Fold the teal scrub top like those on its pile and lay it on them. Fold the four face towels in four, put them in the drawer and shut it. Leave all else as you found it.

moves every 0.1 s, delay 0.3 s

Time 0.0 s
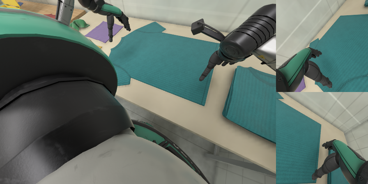C562 R563578307500600501573500569096t515488623i521606624m504606625r487607622l472604602e593550222 L466566365501600500428501431096t515512623i521394624m504394625r487393622l472396602e403566297 E547557

hold
E491499
E467495
E434490
E401485
E378482
E368480
E373481
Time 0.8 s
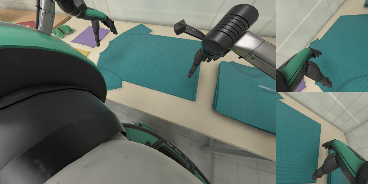C562 R543579319500600500555500583096t515488623i521606624m504606625r487607622l472604602e592550243 L436567354500600501446501416096t515512623i521394624m504394625r487393622l472396602e389566273 E534555

E393484
E426489
hold
hold
hold
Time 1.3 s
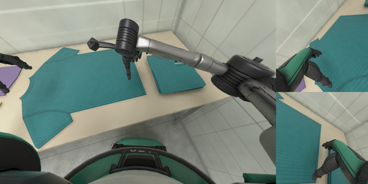C558 R480581327499600500497500600096t515488623i521606624m504606625r487607622l472604602e564552294 L373568293500600501504501400096t515512623i521394624m504394625r487393622l472396602e382568200 E498549

hold
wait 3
E507498
E527491
E558481
E591469
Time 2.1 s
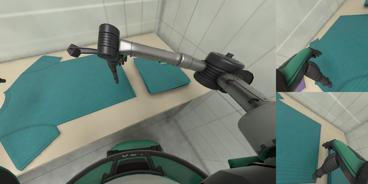C557 R474581326499600500491500600096t515488623i521606624m504606625r487607622l472604602e560552297 L369569285500600501510501401096t515512623i521394624m504394625r487393622l472396602e383568194 E494549

E620460
E639453
E648451
E644452
E629457
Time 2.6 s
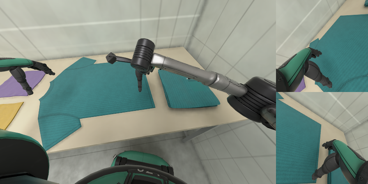C547 R524585323499600500538500592096t515488623i521606624m504606625r487607622l472604602e586556258 L412573336500600501463501407096t515512623i521394624m504394625r487393622l472396602e382572248 E522539

E604465
E570477
hold
hold
hold
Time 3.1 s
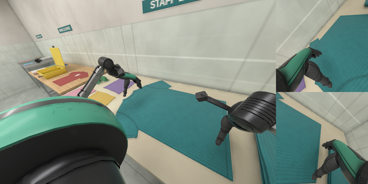C531 R578592284500600501587500550096t515488623i521606624m504606625r487607622l472604602e588564195 L498580363501600500414501449096t515512623i521394624m504394625r487393622l472396602e420579312 E560527

hold
hold
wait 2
B499502502
B497508508
B495516515
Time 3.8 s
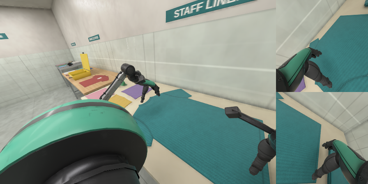C530 R581593280500600501589500545096t515488623i521606624m504606625r487607622l472604602e586564190 L506581363501600500411501454096t515512623i521394624m504394625r487393622l472396602e425580316 E563526

B492524523
B489531530
B487537536
B486541539
B485542541
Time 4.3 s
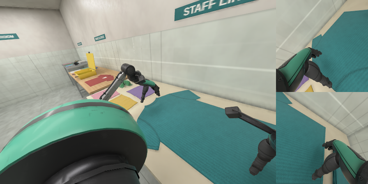C530 R581593280500600501589500545096t515488623i521606624m504606625r487607622l472604602e587564187 L505581363500600500411501454096t515512623i521394624m504394625r487393622l472396602e428580315 E563526

B485542542
B485541540
L500499499 B487538536
B489532531
B491526525
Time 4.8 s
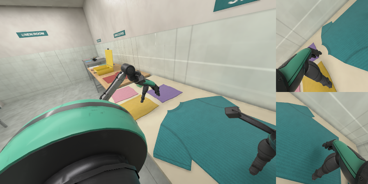C530 R581593280500600500589500545096t515488623i521606624m504606625r487607622l472604602e586564190 L506581363501600500411501454096t515512623i521394624m504394625r487393622l472396602e425580315 E563526

B494518518
B497509510
hold
hold
hold
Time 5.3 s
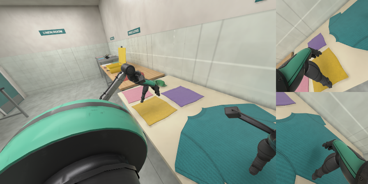C530 R582593280500600500589500545096t515488623i521606624m504606625r487607622l472604602e587564189 L506581362501600500411501454096t515512623i521394624m504394625r487393622l472396602e426580315 E563526

hold
hold
E493501
E475505
E447511
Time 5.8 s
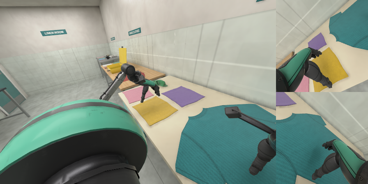C530 R581593280500600500589500545096t515488623i521606624m504606625r487607622l472604602e587564190 L505581363501600500411501454096t515512623i521394624m504394625r487393622l472396602e425580316 E563526

E417517
E388523
E365528
E347531
E337533
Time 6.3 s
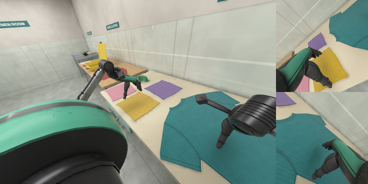C537 R554590307500600500566500575096t515488623i521606624m504606625r487607622l472604602e592561226 L453578356501600500435501424096t515512623i521394624m504394625r487393622l472396602e396577283 E541530

E335534
E341533
E354530
E375526
E401520
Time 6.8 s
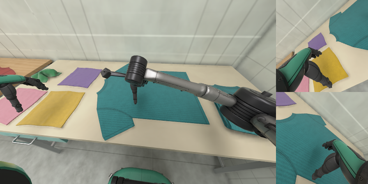C548 R477585324499600500494500600096t515488623i521606624m504606625r487607622l472604602e562556293 L371573288500600501507501400096t515512623i521394624m504394625r487393622l472396602e382572195 E496540

E432514
hold
hold
hold
hold
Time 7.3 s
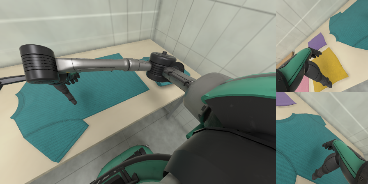C553 R429583302500600500445500584096t515488623i521606624m504606625r487607622l472604602e518554317 L355571218500600501556501417096t515512623i521394624m504394625r487393622l472396602e411570143 E466546

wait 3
R500500500 L500500500
R500501500
Re502496498 L500501500e503496498
Re504492496 Le506492497
Re505489495 Le507489496
Re506488495 Le508488496
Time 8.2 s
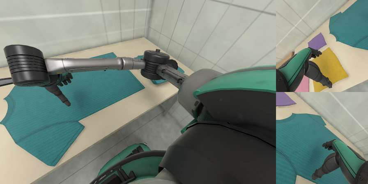C553 R428584302500600500445500583096t515488623i521606624m504606625r487607622l472604602e518554317 L355571217500600501556501417096t515512623i521394624m504394625r487393622l472396602e412570142 E466546

Re506487494 Le509487496
Re506486494 Le509486496
Re506486494 Le509486496
Re505485494 L501500500e509485496
Re505485494 Le508484497
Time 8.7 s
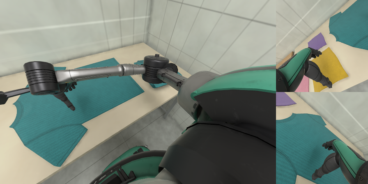C551 R426595305500600500444500583096t515488623i521606624m504606625r487607622l472604602e518558318 L353582220500600500557501418096t515512623i521394624m504394625r487393622l472396602e414574144 E466546

Re504485494 Le508485497
Re504487494 L500500500e507486498
R500499500e503489495 L500499500e506488498
Re502491496 Le505490498
Re502493497 Le504493499
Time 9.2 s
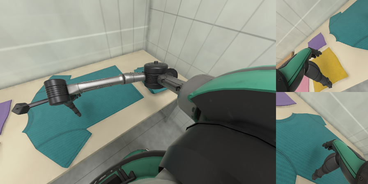C549 R424606308500600500444500583096t515488623i521606624m504606625r487607622l472604602e518561318 L351593223500600500557500418096t515512623i521394624m504394625r487393622l472396602e416577145 E466546

L500499501
hold
L500499500
R500498500
hold
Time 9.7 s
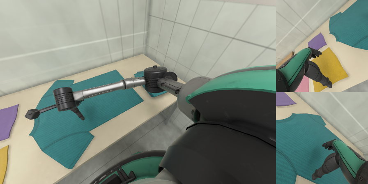C549 R423612310500600500444500583096t515488623i521606624m504606625r487607622l472604602e517564318 L350599224500600500557500418096t515512623i521394624m504394625r487393622l472396602e416579146 E466546

hold
R511500505t500502501i500498501m500497500r500497500l500498501 L509502505t500498501i500502501m500503500r500503500l500502501
R521502510t500508501i500492501m500492500r500492500l500494503 L517506510t500492501i500508501m500508500r500509500l500506503
R528504513t500511501i500489501m500488500r500488500l500492504 L523508513t500489501i500511501m500512500r500512500l500508504
R531504515t500512500i500488500m500488500r500488500 L525508514t500488500i500512500m500512500r500512500
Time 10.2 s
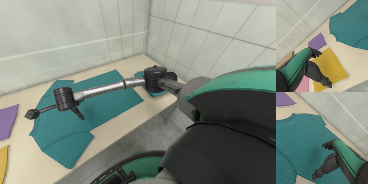C549 R424611311500600500444500583096t515488623i521605624m504606625r487606622l472604603e519564319 L351599225500600500557500418096t515511623i521395624m504394625r487394622l472396603e417580146 E466546

R533505516t500512500i500489500m500488500r500488500l501495502 L527510515501500500500t500488500i500511500m500512500r500512500l501505502
R535505517t500512500i500489500m500488500r500488500l501492503 L528511516t500488500i500511500m500512500r500512500l501508503
R538505518t500513500i500488500m500488500r500488500l500488503 L530512516t500487500i500512500m500512500r500512500l500512503
R540506519t500505500i500499500m500499500r500495500 L531512517t500495500i500501500m500501500r500505500
R541506521t501515498i500494499m500497499r500496500l500492500 L533513519t501485498i500506499m500503499r500504500l500508500
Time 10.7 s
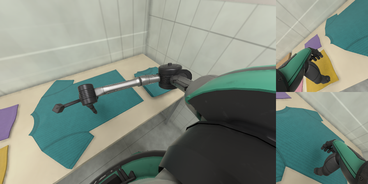C549 R441614319499600500444500583064t515507624i521586626m504586625r488586622l473593608e537563323 L365605233499600501557501418064t515493624i521414626m504414625r488414622l473407608e422583145 E466546

R542506521500499499500t500502500i500496500m500496500r500497500l500498500 L534513520t500498500i500504500m500504500r500503500l500502500
R543506521t500501500l500497500 L534513520t500499500l500503500
R544507521t500503500i500497500m500499500l500498500 L534513519t500497500i500503500m500501500l500502500
R544507521t500499500i500499500m500499500 L534513519t500501500i500501500m500501500
R543506521 L534513519
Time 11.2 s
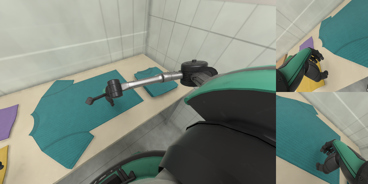C549 R464617329500600500443500583045t515518624i521577625m504578625r488578622l472581610e562558322 L383612243499600501557501418044t515482624i521423625m504422625r488422622l472419610e426586146 E466546

R541506520i500501500 L532515517i500499500
R539508520 L530518514500500499500
R535513519 L528520512
R531519518 L526520510
R527520516 L524519509
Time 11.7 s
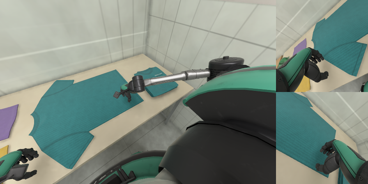C549 R487621340500600500443500582045t515517624i521577625m504577625r488578622l472579609e583550315 L401621253500600500557500418044t515483624i521423625m504423625r488423622l472421609e429591150 E466546

R525519515 L522518508
R523517513 L520516507
R520515511 L518514506501500500500
R512509507500500500500 L511508503
hold
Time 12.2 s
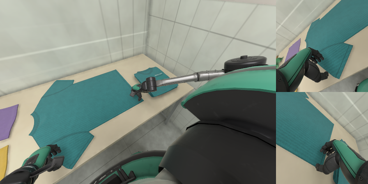C549 R503632349500600500443500582045t515517624i521577625m504577625r488577622l472579609e590547309 L414632258500600500556500417045t515483624i521423625m504423625r488423622l472421609e436595153 E466546

hold
L499500500
hold
hold
R499502501 L500503500
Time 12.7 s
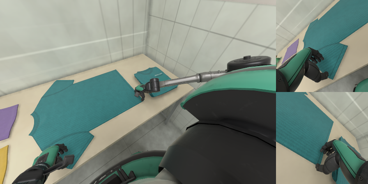C549 R505634351500600500443500582045t515517624i521577625m504577625r488577622l472579609e591547309 L416634258500600501556501417045t515483624i521423625m504423625r488423622l472421609e438595153 E466546

R498506502 L500506500
R498509503 L500509500
R497510503 L500510500
R497510504 L500510500
R497510504 L501510501
R498510504 L501510501
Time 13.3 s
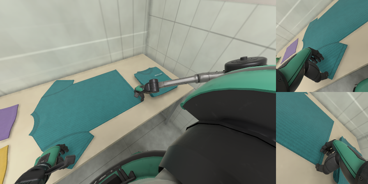C549 R504637352500600500443500582045t515517624i521577625m504577625r488577622l472579609e589549310 L416637258500600501556501417045t515483624i521423625m504423625r488423622l472421609e439595153 E466546

R498510503 L501510500
R498509503 L500509500
R498507503 L500507500
R499505501 L500504501
hold
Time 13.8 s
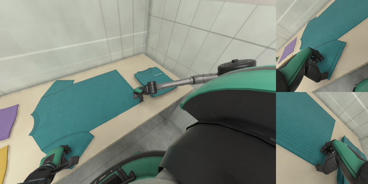C549 R502642354500600500443500582044t515517624i521576625m504576625r488577622l472579609e587552311 L417643259500600501556501417045t515483624i521423625m504423625r488423622l472421609e440595153 E466546

R501505500i500503500m500502501
Ri500504501
Rt500500501m500503502
R501504500i501504501 L500502500
R501503500m500504502 L500504501t499501501
Rm500504501 L500504501
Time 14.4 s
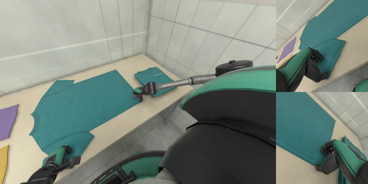C549 R502643355500600501443499582044t515517624i521575625m504575625r488577622l472579609e586553312 L417644259500600501556501417045t515483624i521423625m504423625r488423622l472421609e440596154 E466546

hold
hold
Rt500506499i500495500m500496500r500495500l500496500 Lt500495500i500505500m500505500r500505500l500504500
Rm500495500
Ri500495500r500495500l500496500 Lt500494500i500505500m500505500r500505500l500504500
Rt500503500i500494500m500495500r500495500l500496500 Lt501494500i500505500m500505500r500505500l500504500
